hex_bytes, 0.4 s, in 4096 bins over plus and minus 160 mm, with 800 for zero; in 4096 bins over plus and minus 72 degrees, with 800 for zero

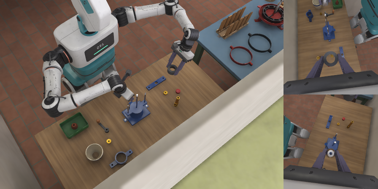R -20 1272 706, 23 94 25, 72 1 -70, 39. L 234 1261 888, -27 94 -20, -61 -1 80, 58. Base. Camera 1546, 4 87 49, 100 -4 0

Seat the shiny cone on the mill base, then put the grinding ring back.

A3B8A68957B67FD8C6FF6800800800800800800A0D800800800
